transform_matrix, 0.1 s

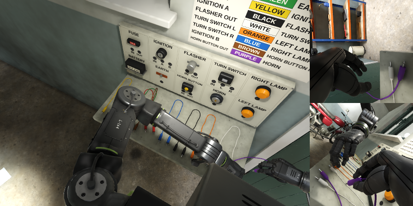R 431 -171 132, 14 49 -86, 0 87 49, 3, tips 12 30 104, 21 45 106, 5 46 105, -9 36 47, -18 35 43. L 396 -88 92, 56 -25 -79, 52 85 10, 21, tips 13 -22 104, 20 -57 105, 5 -56 105, -8 -34 55, -18 -33 50. Base. Camera 86 69 868, 47 27 -84, 49 -87 -1
right matrix: -0.990 -0.002 0.138 0.431 0.067 0.869 0.490 -0.171 -0.121 0.495 -0.861 0.132; gripper: 0.003; thumb: 0.012 0.030 0.104; index: 0.021 0.045 0.106; middle: 0.005 0.046 0.105; ring: -0.009 0.036 0.047; little: -0.018 0.035 0.043
left matrix: -0.652 0.517 0.555 0.396 0.463 0.851 -0.248 -0.088 -0.600 0.096 -0.794 0.092; gripper: 0.021; thumb: 0.013 -0.022 0.104; index: 0.020 -0.057 0.105; middle: 0.005 -0.056 0.105; ring: -0.008 -0.034 0.055; little: -0.018 -0.033 0.050
base: 0.000 0.000 0.000

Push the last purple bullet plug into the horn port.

right matrix: -0.985 0.054 0.163 0.431 0.128 0.868 0.480 -0.176 -0.116 0.494 -0.862 0.133; gripper: 0.000; thumb: 0.014 0.041 0.101; index: 0.019 0.038 0.104; middle: 0.005 0.042 0.103
left matrix: -0.846 0.410 0.342 0.393 0.392 0.912 -0.124 -0.077 -0.362 0.029 -0.932 0.082; thumb: 0.013 -0.022 0.105
